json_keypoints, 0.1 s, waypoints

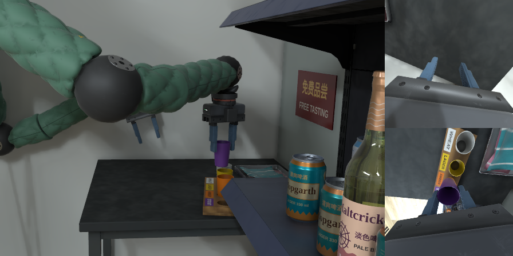R 818 -127 957, 0 0 -100, 98 22 0, 47. L 669 224 917, 30 -4 -95, -95 9 -30, 53. Base. Camera 415 -1288 1228, 26 95 -18, 97 -26 3
{"right": {"points": [817.9, -128.0, 1076.5, 785.6, -134.7, 956.4, 850.7, -120.2, 956.6]}, "left": {"points": [633.0, 229.1, 1031.2, 634.0, 227.8, 905.7, 703.7, 220.9, 927.8]}, "base": [0.0, 0.0, 0.000]}

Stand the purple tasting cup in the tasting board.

{"right": {"points": [804.3, -199.1, 1064.1, 773.8, -206.3, 944.0, 835.1, -192.6, 944.1]}, "left": {"points": [633.2, 229.1, 1031.0, 634.0, 228.1, 905.5, 703.8, 221.2, 927.6]}, "base": [0.0, -0.1, -0.001]}
